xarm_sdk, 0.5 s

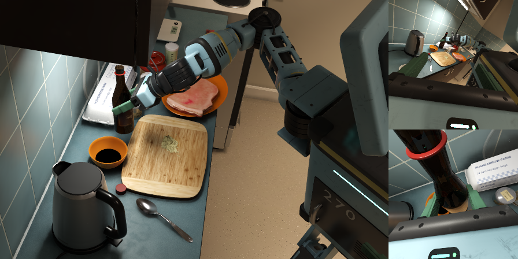R 325 -660 154, 55 -53 -65, -75 -66 -10, 57. L 383 86 377, -15 -99 -7, -95 13 27, 110. Camera 848 180 992, -52 -52 -68, -78 62 12
right.set_servo_cartesian([324.8, -659.6, 154.3, -171.4, -48.9, -55.1])
right.set_gripper_position(443)
left.set_servo_cartesian([382.8, 85.8, 376.5, 104.3, -73.6, -22.4])
left.set_gripper_position(850)

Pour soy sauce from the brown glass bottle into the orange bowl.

right.set_servo_cartesian([318.7, -630.3, 150.9, -160.3, -37.4, -48.2])
right.set_gripper_position(368)
left.set_servo_cartesian([382.6, 86.0, 376.5, 104.4, -73.6, -22.5])
